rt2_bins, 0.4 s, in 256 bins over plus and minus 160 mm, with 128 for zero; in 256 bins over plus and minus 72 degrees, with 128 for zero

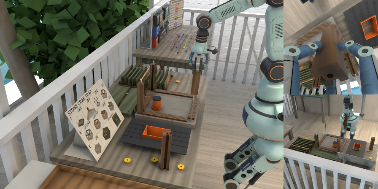R 373 60 389, -1 0 -100, 86 51 -1, 40, tips 0 -29 146, 22 12 146, -26 15 146. Base. Camera 308 1479 951, 23 -85 -47, -96 -27 3

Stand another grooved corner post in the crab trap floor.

0 127 128 68 128 128 128 211 128 128 128 128 128 128 128 128 128 128 128 128
